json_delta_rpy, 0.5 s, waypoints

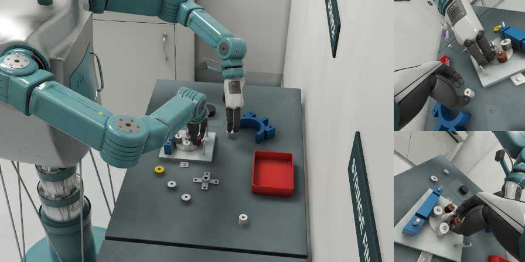R 446 2 42, 0 0 -100, 20 98 0, 17, tips 15 31 125, 24 62 126, 7 63 126. L 540 71 49, 0 0 -100, -26 97 0, 31, tips 15 -24 124, 23 -70 125, 7 -70 125. Base. Camera 600 -1296 1062, -9 79 -61, 99 12 0

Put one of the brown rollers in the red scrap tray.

{"right": {"position": {"x": 1.7, "y": -0.4, "z": 0.4}, "rotation": {"roll": -0.1, "pitch": 0.2, "yaw": -0.5}, "grip": 0.00, "thumb": {"thumb_x": 1.3, "thumb_y": 14.1, "thumb_z": -4.4}, "index": {"index_x": -1.0, "index_y": -7.0, "index_z": -2.7}, "middle": {"middle_x": -1.0, "middle_y": -6.0, "middle_z": -2.4}}, "left": {"position": {"x": 0.3, "y": 0.1, "z": -0.2}, "thumb": {"thumb_x": 0.5, "thumb_y": -0.3, "thumb_z": -0.2}, "index": {"index_x": 0.0, "index_y": -0.2, "index_z": 0.0}, "middle": {"middle_x": 0.0, "middle_y": -0.4, "middle_z": 0.7}}}
